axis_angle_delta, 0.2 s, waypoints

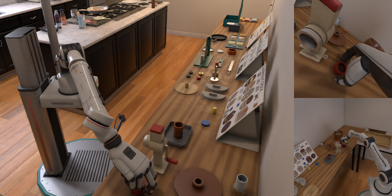R 510 -692 35, 1 0 -100, 88 -48 1, 68, tips 21 21 177, 34 111 179, 9 110 178, -14 57 94, -30 55 84. Base. Camera 564 -1288 789, -2 85 -53, 100 3 0

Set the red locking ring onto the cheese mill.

position: 0.0 0.0 -1.0; rotation: -0.68 -0.54 -0.50 0.1; gripper: 6.0; thumb: 0.0 0.4 0.0; index: 0.0 -0.6 0.0; middle: 0.0 -0.5 0.0; ring: 0.0 0.0 0.0; little: 0.0 0.1 -0.1
